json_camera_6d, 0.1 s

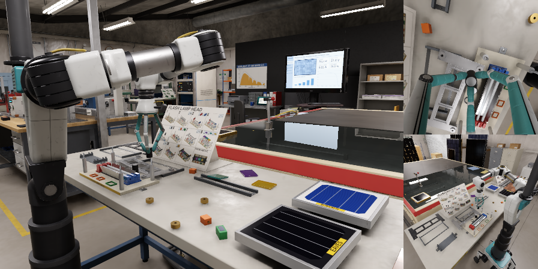R -210 61 1105, 2 98 17, -85 11 -51, 19, tips 0 -15 198, 14 8 199, -15 8 198. Base. Camera 374, -2 -98 -18
{"arm": {"position": [-0.210, 0.061, 1.105], "rotation": [0.523, 0.138, -0.841, -0.852, 0.107, -0.512], "gripper": 0.019, "thumb": [0.000, -0.015, 0.198], "index": [0.014, 0.008, 0.199], "middle": [-0.015, 0.008, 0.198]}, "base": [0.000, 0.000, 0.000]}

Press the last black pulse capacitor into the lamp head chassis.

{"arm": {"position": [-0.276, 0.060, 1.149], "rotation": [0.640, 0.131, -0.757, -0.768, 0.126, -0.627], "gripper": 0.004, "thumb": [0.000, -0.001, 0.194], "index": [-0.006, -0.003, 0.191], "middle": [0.005, -0.003, 0.190]}, "base": [0.000, 0.000, 0.000]}
